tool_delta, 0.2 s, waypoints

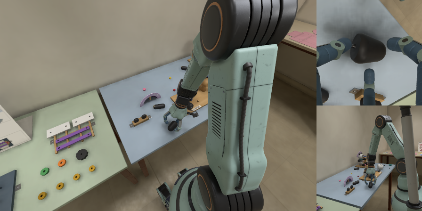R 88 633 359, -15 98 -15, -70 -21 -68, 57, tips 0 -36 147, 32 18 147, -32 18 147. Base. Head -31 52. Camera 675, 0 79 62, 100 0 0

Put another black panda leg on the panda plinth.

R500497516500500499494t500505500i496498500m504497500 B500500500 E504500
